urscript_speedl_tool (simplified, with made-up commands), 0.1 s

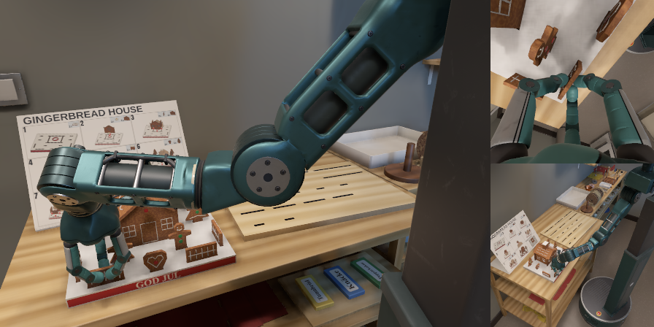R -266 397 498, 0 100 8, 37 7 -92, 8, tips 0 -16 152, 9 5 150, -9 5 151. Base. Camera 448, -1 36 93, 100 2 0

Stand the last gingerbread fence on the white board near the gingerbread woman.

speedl(in_tool([0.000, 0.000, 0.000, 0.00, 0.00, 0.00]), a=5)
rq_move(215)
set_thumb([0.000, 0.000, 0.000])
set_index([0.016, 0.009, 0.007])
set_middle([-0.014, 0.008, -0.003])
set_base([0.000, 0.000, 0.00])
